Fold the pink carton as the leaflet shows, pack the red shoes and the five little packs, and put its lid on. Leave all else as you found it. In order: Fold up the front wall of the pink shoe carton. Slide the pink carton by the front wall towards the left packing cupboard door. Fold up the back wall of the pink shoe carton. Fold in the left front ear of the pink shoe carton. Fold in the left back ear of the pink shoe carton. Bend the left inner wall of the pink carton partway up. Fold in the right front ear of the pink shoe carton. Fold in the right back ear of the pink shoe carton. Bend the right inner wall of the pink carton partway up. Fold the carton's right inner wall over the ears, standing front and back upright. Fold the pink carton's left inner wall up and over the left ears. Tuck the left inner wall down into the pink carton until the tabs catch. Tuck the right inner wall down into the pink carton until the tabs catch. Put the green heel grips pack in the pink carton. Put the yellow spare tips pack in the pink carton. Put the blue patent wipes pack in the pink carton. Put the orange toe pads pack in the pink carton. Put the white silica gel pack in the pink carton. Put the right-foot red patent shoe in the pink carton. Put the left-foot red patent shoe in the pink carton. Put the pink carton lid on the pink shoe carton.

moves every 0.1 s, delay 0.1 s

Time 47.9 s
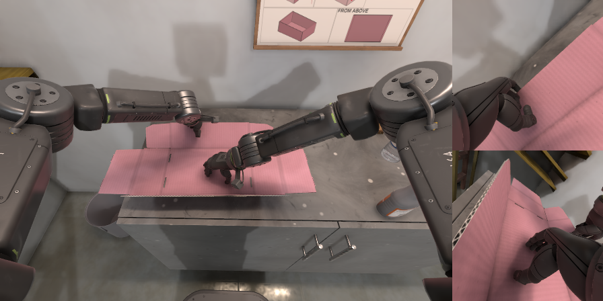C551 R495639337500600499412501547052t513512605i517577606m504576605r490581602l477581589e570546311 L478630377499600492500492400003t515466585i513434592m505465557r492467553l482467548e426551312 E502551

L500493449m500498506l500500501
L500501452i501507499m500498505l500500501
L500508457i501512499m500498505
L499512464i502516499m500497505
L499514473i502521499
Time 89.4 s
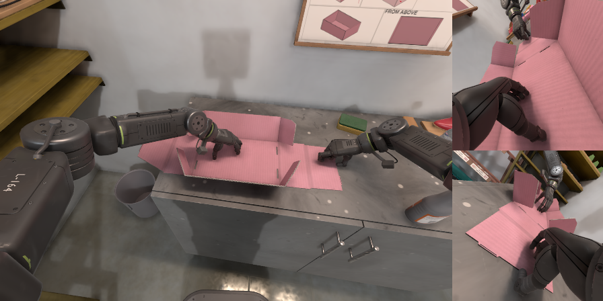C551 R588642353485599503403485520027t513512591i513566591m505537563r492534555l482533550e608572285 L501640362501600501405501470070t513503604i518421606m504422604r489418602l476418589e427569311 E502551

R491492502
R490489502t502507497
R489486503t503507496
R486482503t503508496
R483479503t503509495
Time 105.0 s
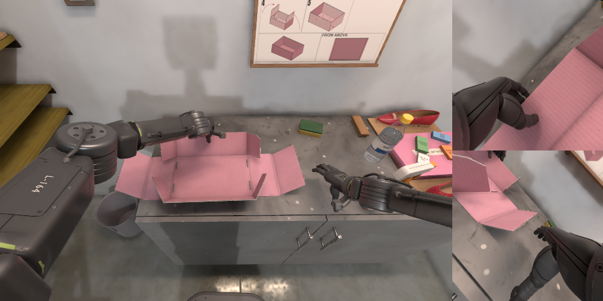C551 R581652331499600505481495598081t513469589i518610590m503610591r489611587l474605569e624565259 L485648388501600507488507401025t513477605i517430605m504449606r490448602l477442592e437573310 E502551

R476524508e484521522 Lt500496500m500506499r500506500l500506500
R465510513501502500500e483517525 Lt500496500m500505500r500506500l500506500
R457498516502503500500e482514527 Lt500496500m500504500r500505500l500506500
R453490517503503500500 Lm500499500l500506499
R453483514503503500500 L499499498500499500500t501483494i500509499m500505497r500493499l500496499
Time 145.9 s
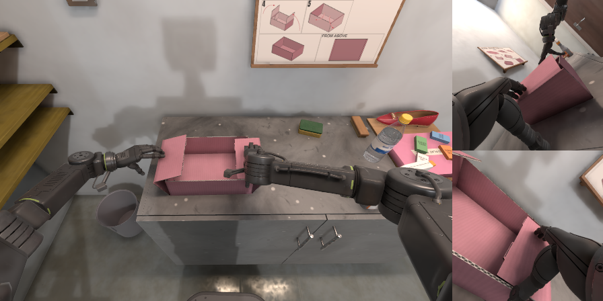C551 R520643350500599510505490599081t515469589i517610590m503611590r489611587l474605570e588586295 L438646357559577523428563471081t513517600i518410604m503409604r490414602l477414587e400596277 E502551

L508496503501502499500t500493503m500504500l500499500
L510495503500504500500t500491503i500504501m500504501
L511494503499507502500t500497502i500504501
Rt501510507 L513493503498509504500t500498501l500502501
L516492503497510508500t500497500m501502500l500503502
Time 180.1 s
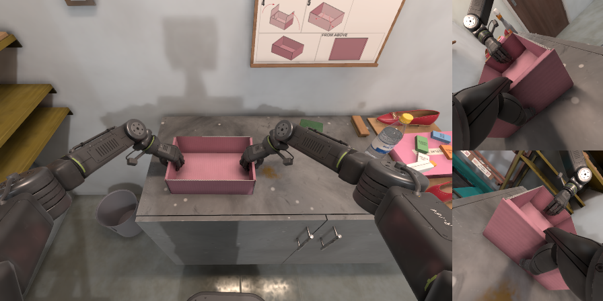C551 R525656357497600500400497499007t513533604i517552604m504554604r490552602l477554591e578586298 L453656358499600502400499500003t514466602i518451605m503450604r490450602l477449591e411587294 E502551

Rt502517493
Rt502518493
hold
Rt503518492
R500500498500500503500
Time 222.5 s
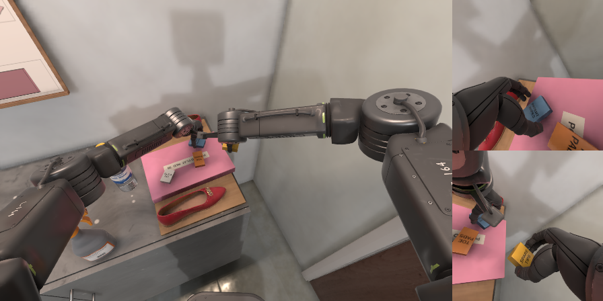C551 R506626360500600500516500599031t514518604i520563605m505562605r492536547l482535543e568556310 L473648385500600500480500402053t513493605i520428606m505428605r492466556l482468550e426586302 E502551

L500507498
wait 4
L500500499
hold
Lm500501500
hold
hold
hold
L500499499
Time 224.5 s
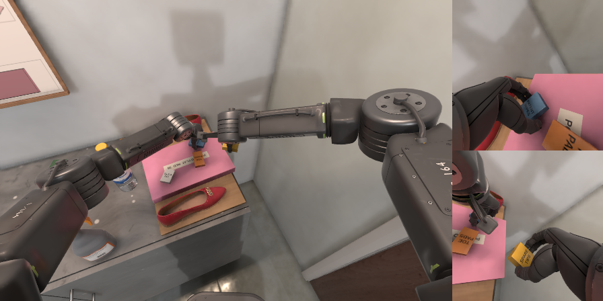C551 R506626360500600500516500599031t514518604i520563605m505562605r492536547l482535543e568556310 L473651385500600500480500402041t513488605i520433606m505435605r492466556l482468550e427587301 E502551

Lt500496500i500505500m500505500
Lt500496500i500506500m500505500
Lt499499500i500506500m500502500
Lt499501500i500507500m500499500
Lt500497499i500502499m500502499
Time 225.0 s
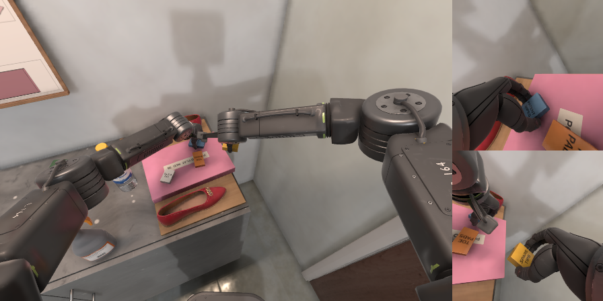C551 R506626360500600500516500599031t514518604i520563605m506562605r492536547l482535543e568556310 L473651385500600500480500402034t513485605i520439606m505439606r492466556l482468550e427587301 E502551

Lt501491499i499503499m500504499r500500498l500499499
Lt502485497i499504498m500506498l501500498
Li499506499r500500497
Lm500506499l501500498
Lr500500498l501500498
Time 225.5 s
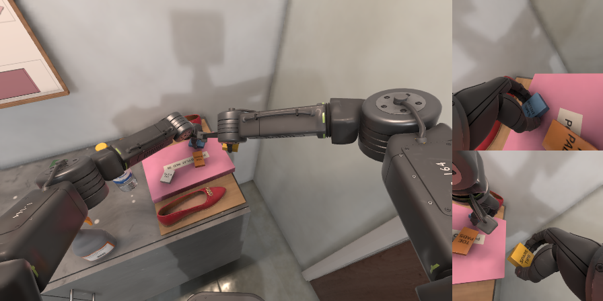C551 R506626360500600500516500599031t514518604i520563605m506562605r492536547l482535543e568556310 L473651385500600500480500402031t513483604i520440605m506440605r492466553l482467548e427587301 E502551

R500499498500499500500 Li499507499m499507498r500500498
R499497498500497500500 Lt500488498r500500498l500500498
R498493497500493500500e503493500
R496487497500487500500e508489499 Lm500506498r500500498l500500498
R495482495500482500500e510485499 L500495499
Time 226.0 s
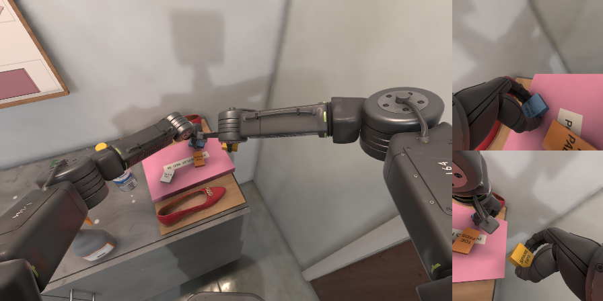C551 R505625360500600500512500599031t514518604i520563605m506562605r492536547l482535543e569556310 L473651385500600500480500402031t513484604i520440606m505440605r492466551l482467546e427587301 E502551

R494479495500478500500e513484498 L500488499
R493477494500475501500e514484497 L499473498r500499498l500499499e491489503
R493476494500474501500 L498455495e482482503
R493475494500473501500 L496447493500504500500
R493475494500474500500 L494452491500511500500
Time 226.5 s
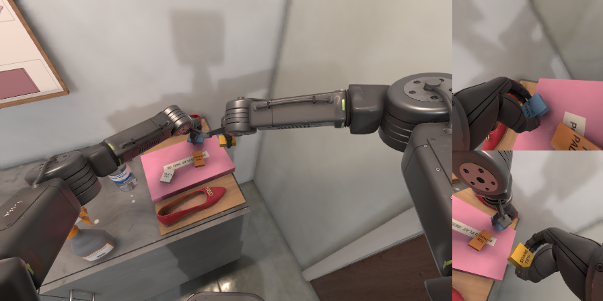C551 R502617358500600500482500598031t514518604i520563605m506562605r492536547l482535543e574549309 L473643384500600500480500402031t513484604i520440606m505440605r492465548l482466544e424585301 E502551

R492475494500474500500 L492459489500518500500r500499499l500499499
R492475494500474500500 L490463487500523500500
R492475494500473501500 L488464484500525500500
R492475494500473501500e506485497 L486464483500526500500
R492475494500473501500 L486463482500526499500
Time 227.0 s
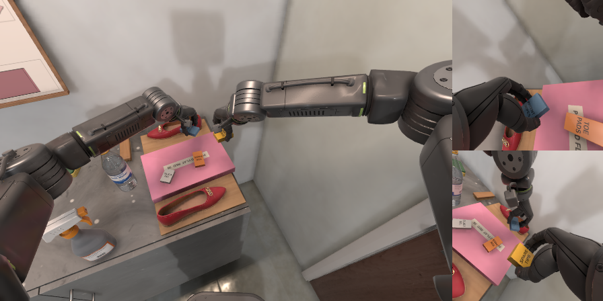C551 R499608356500600500449500586031t514518604i520563605m506561605r492536547l482535543e578544307 L469627380500600501457500410031t513484604i520440606m505440605r492465548l482465543e414578300 E502551

R493475494500474500500 L486463482499526499500
R493475494500474500500 L486462482499526499500
R492475494500474500500 L486463482500526500500
R492476494500474501500 L486463482500526500500
R493477495500475501500 L486463482500526500500
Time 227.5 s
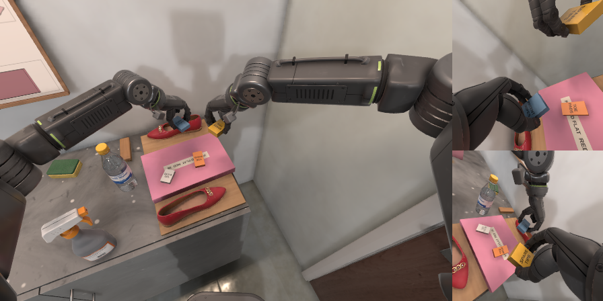C551 R496599355500600499423501563031t514518604i520563605m506561605r492536547l482535543e580539306 L464614374500600500429500429031t513484604i520440606m505440605r492465548l482465543e405571297 E502551

R494481495500479501500 L486462482500526500500
R496485496501484500500 L487462482499526500500
R498490496501489500500 L487463483499526500500
L488466484499524500500e497484502
R500497498 L490471486500521500500e497483502
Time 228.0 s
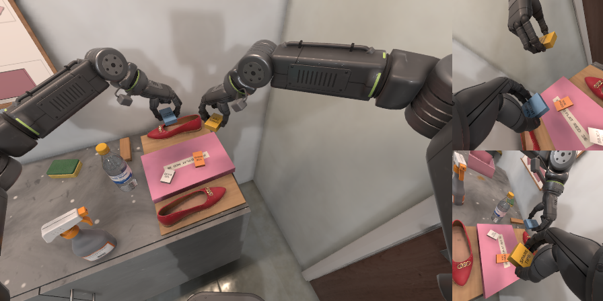C551 R494593353500600500410500543031t514518604i520563605m506561605r492536547l482535543e580540307 L458600367500600500410500457031t513484604i520440606m505440605r492465548l482465543e400566295 E502551

L492478489500516500500e497484501
L495485493500510500500e499488502
Re497498501
hold
hold
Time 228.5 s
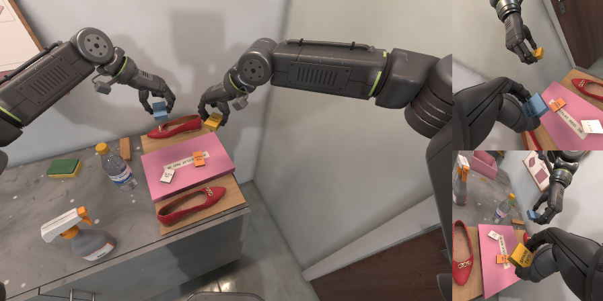C551 R494592353500600500409500542031t514518604i520563605m506561605r492536547l482535543e579540307 L455593364500600500404500473031t513484604i520440606m505440605r492465548l482465543e399560295 E502551

hold
L501499498
hold
B498503503
B494511513
B487523528
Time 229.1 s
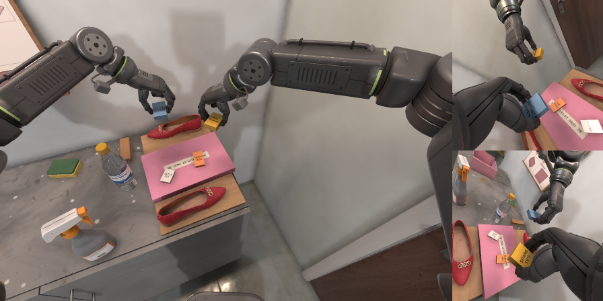C551 R494593353500600500409500542031t514518604i520563605m506561605r492536547l482535543e579540306 L455593364500600500404500473031t513484604i520440606m505440605r492465548l482465543e398560295 E502551

B479534542
B472543554
B468550562
Rt501510498m499493498 L498498497500500499500 B466554567
B466554567
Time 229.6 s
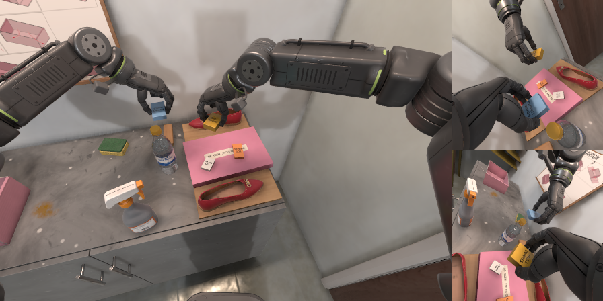C551 R494592353500600500409500542031t514518604i520563605m506561605r492536547l482535543e579539306 L455593363500600500404500473031t513484604i520440606m505440605r492465548l482465543e398560294 E502551

B467551564
B470546558
B475538548
B482528536
B490517521
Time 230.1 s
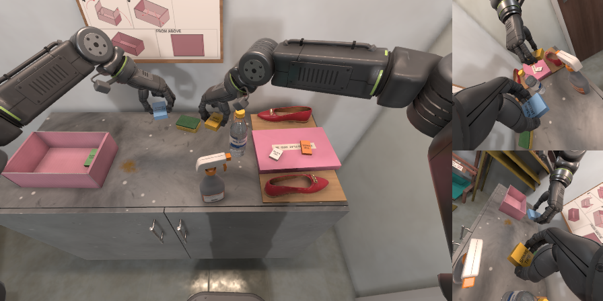C551 R495592353500600500409500542031t515518604i520563605m505561605r492536547l482535543e581540307 L456592364501600500404501473031t513484604i520440606m505440605r492465548l482465543e401560296 E502551

B498508509
B504508507
Rt499510498 B510518515
B515530525
B519541534
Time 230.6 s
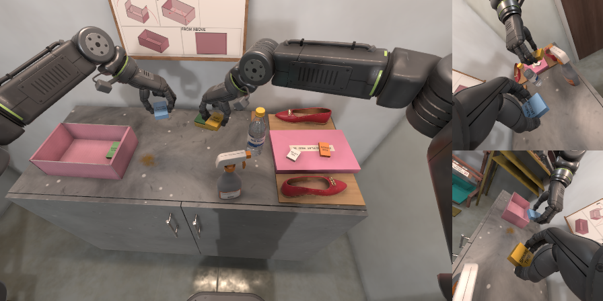C551 R494593354499600500409499542031t514518604i520563605m505561605r492536547l482535543e576540307 L455592365499600500404499474031t513484604i520440606m505440605r492465548l482465543e396560296 E502551

B522549541
B524555546
B526558548
B527560549
B526559548
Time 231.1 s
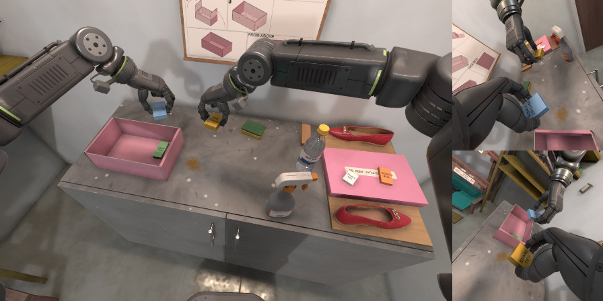C551 R494593353500600500409500542031t514518604i520563605m505561605r492536547l482535543e580540306 L455593364500600500404500473031t513484604i520440606m505440605r492465548l482465543e399560295 E502551

B524555546
B522549541
B519541535
B515531526
B510520517
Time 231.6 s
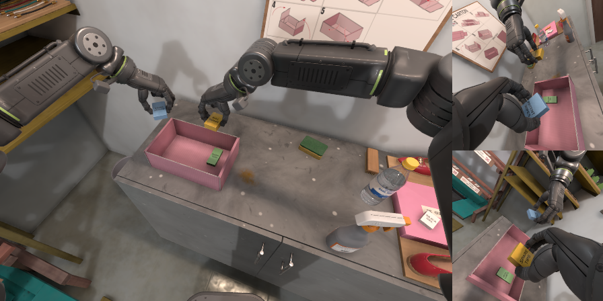C551 R495593353501600500409500542031t514518604i520563605m505561605r492536547l482535543e581539306 L456593364501600500404501473031t513484604i520440606m505440605r492465548l482465543e400560295 E502551

B504509508
hold
hold
hold
hold
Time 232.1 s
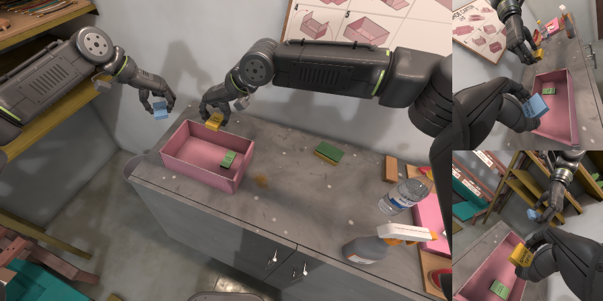C551 R495592353500600500409500542031t514518604i520563605m505561605r492536547l482535543e580540306 L456592364500600500404500474031t513484604i520440606m505440605r492465548l482465543e398560296 E502551

L498501500500500500500
hold
Rt498510498 L501499498
hold
hold
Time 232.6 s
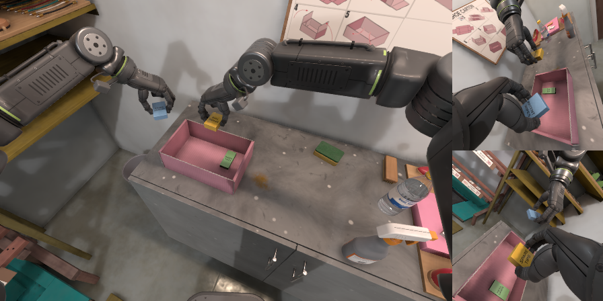C551 R494593353500600500409500542031t514518604i520563605m505562605r492536547l482535543e580540306 L456593364500600500404500474031t513484604i520440606m505440605r492465548l482465543e399560295 E502551

hold
hold
R501504499
R501510498
R502521498
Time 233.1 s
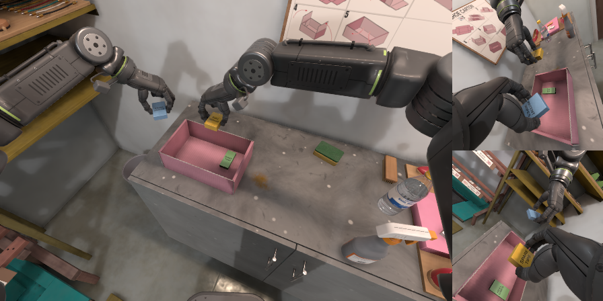C551 R494593353500600500409500542031t513518604i520563605m505562605r492536547l482535543e579540306 L455593364500600500404500474031t513484604i520440606m505440605r492465548l482465543e399560295 E502551

R502533498
R502548498t501510498
R502559499e494531503
R502566498500499500500e493534502
R502569498e491537501
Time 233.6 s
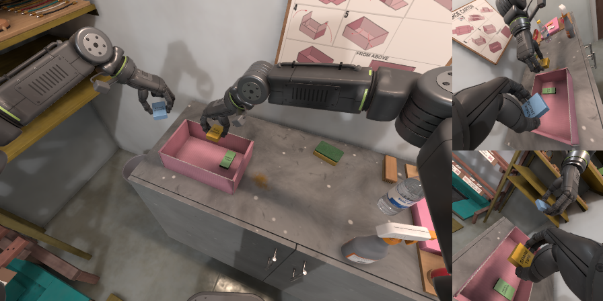C551 R494606353500600500409500542031t513518604i520563605m505562605r492536547l482535543e579547307 L455593364500600500404500474031t513484604i520440606m505440605r492465548l482465543e399560295 E502551

R502571498e487541501
R501571498e486542499
R501572498e484544497
R501570498e481545496
R501565498e481543494
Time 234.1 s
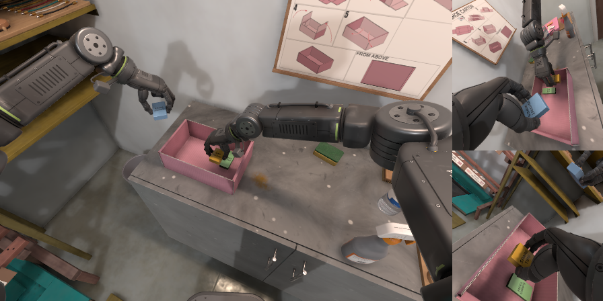C551 R495634353500600499409500541031t513518604i520563605m505562605r492536547l482535543e574562307 L455593364500600500404500474031t513484604i520440606m505440605r492465548l482465543e399560295 E502551

R501557498e482538493
R501546498
R501535498
R501525498
R501518498
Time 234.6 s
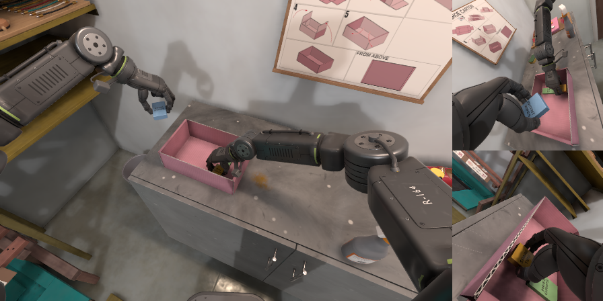C551 R495655353500600500409500541031t513518604i520563605m505562605r492536547l482535543e568576305 L455592364500600500404500474031t513484604i520440606m505440605r492465548l482465543e399560295 E502551

R501511498
R501505499
hold
hold
hold
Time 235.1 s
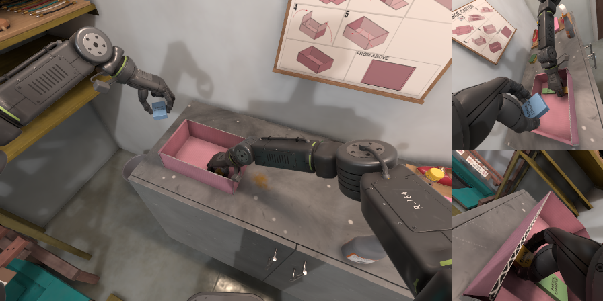C551 R495660353500600500409500541031t513518604i520563605m505562605r492536547l482535543e567579304 L455592364500600500404500474031t513484604i520440606m505440605r492465548l482465543e399560295 E502551

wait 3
R500498499
hold
hold
Rt500505499i500498500m500496499
R501499498t500499500i500499500m500499500
Ri500501500m500501500
Rt500499500i500502500m500502500
Rt500499500i500503500m500503500
Rt500498500i500503500m500503500
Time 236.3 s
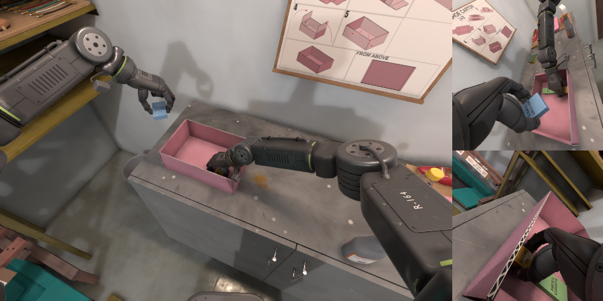C551 R495660353500600500409500541035t513516604i520564605m505563605r492536547l482535543e566579304 L455592364500600500404500474031t513484604i520440606m505440605r492465548l482465543e399560295 E502551

Rt500491500i500508500m500508500r500500502l500500502
Rr500499503l500499502
Rt499493500i500505500r500498504l500498505
Rr500499505l500499503
hold
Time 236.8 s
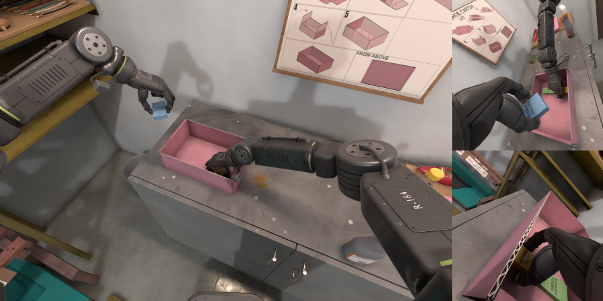C551 R495660353500600500409500541052t513507604i520572606m505571605r492534551l482533546e566579304 L455592364500600500404500474031t513484604i520440606m505440605r492465548l482465543e399560295 E502551

Rr500500503l500500501
Rl500500501 L502501499
Rr500500502 L503506499
R501496499l501500502 L506515499
R501490498 L510526500
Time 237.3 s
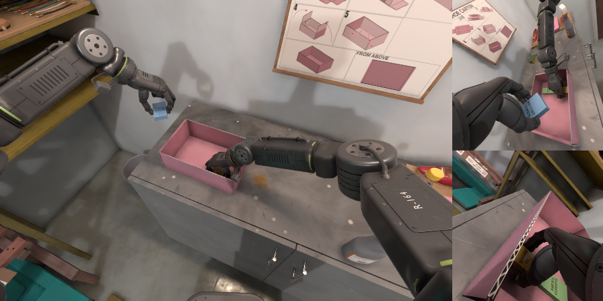C551 R495660353500600500409500541053t512506604i520572606m505572605r492534555l482533548e566579304 L456593364500600500404500474031t513484604i520440606m505440605r492465548l482465543e399560295 E502551

R501479499 L514539501
R500465498l500500501 L518552501
R501450499e514465509 L520561502
R501436498 L521566501
R504431497 L519569501501499500500
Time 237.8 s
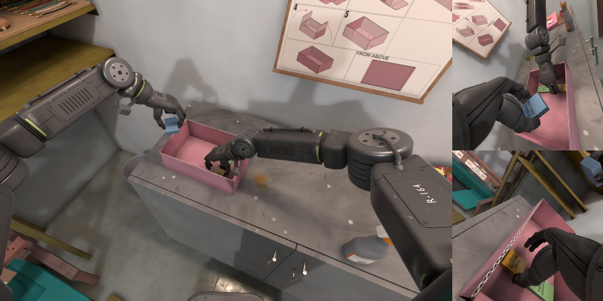C551 R495649353500600500409500541053t512506604i520572606m505572605r492534556l482533550e570573306 L461611365500600500404500474031t513484604i520440606m505440605r492465548l482465543e402567296 E502551

R508433495 L516571500e521529503
R512445494 L512572500
R515462493 L507572499
R513479494 L504569499
R509490495 L502563499
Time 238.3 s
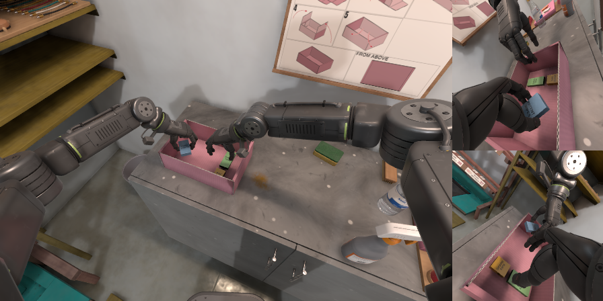C551 R498628352500600500409500541053t512506604i520572606m505572605r492534556l482533550e578559307 L466639366500600500404500473031t513484604i520440606m505440605r492465548l482465543e410579297 E502551

L501553499
R502498498 L500541498
L500531498
L500522498
L500515498
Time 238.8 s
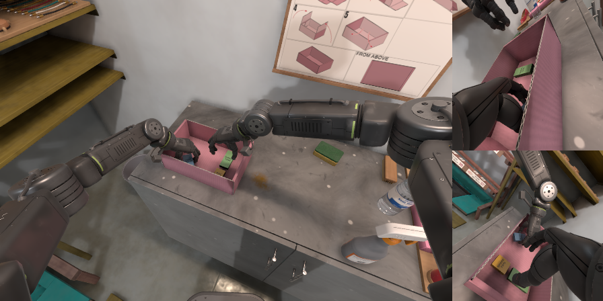C551 R499626351500600500409500541053t512506604i520572606m505572605r492534556l482533550e581557306 L466657366501600500404501473031t513484604i520440606m505440605r492465548l482465543e418588297 E502551

L501508498
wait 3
L500499499
hold
hold
R504495500 Lt501494499i500503499m500503499
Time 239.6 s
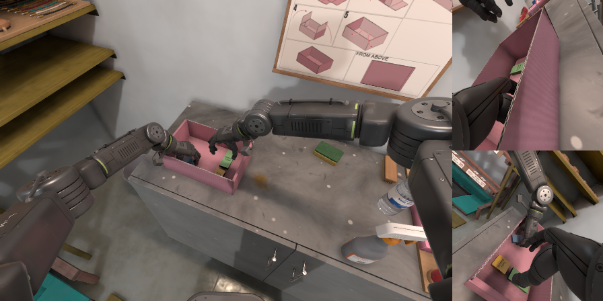C551 R500627351500600500409500541053t512506604i520572606m505572605r492534556l482533550e581557306 L466660366500600500404500473031t513484604i520440606m505440605r492465548l482465543e420590296 E502551

R508490502500499500500 Lt501500500i500501500m500501500
R516480506500497500500 Lt500501500i500499500m500499500
R524470510500496500500 L500498498t500501500i500498500m500498500
R533459515500494500500e519487493 L500493498t499501500i500497500m500497500
R541450518500493500500e522484491 L500487498t500502500i500497500m500497500
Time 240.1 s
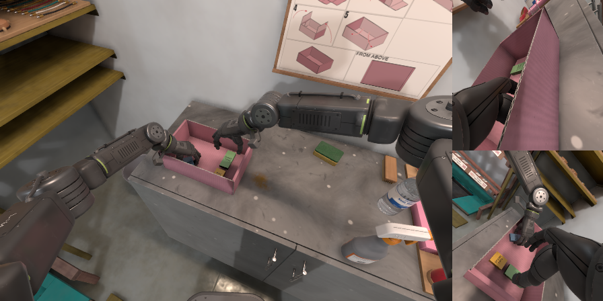C551 R504621354500600500408500539053t512506604i520572606m505572605r492534556l482533550e584556305 L466660366500600500404500473035t513486604i520438606m505439605r492465548l482465543e420590296 E502551

R545445520500492500500e521482491 L501473499t500508500i500491500m500491500r500501502l500500502
R546443520500492500500 L501460499t500507500i500491500m500491500r500501505l500501503e482481503
R542447519500492500500 L501445499r500501505l500502505
R537453516500493500500 L501434499r500501503
R528464512500495500500 L503431497r500500502l500500502
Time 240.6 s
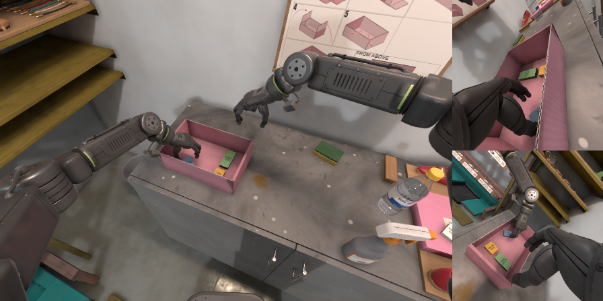C551 R521600362500600500404500529053t512506604i520572606m505572605r492534556l482533550e592549301 L466647366500600501404500473052t513493605i520429606m505429605r492466552l482467547e414585297 E502551

R520475508500496500500 L505435496499499500500r500500502l501500501
R512486504 L506450496499495500500l501500501
R506493501 L505466497500489500500r500500502
L504479497500484500500l500500502e489487498
L503484497500481500500l500500501
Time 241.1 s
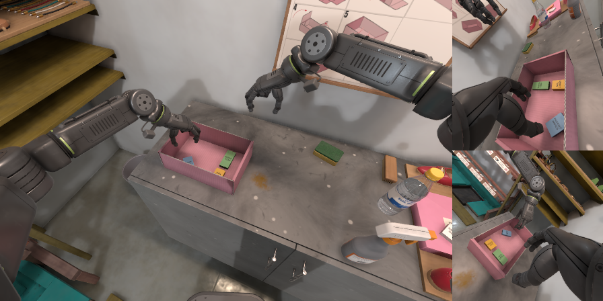C551 R527592365500600500403500525053t512506604i520572606m505572605r492534556l482533550e593546300 L468627365500600500406500467053t513494604i520428606m505428605r492466555l482467549e407576297 E502551

L504486497500479499500
L504487497500479499500
L505487497500479500500
L505488497500479500500
L505487497500478500500
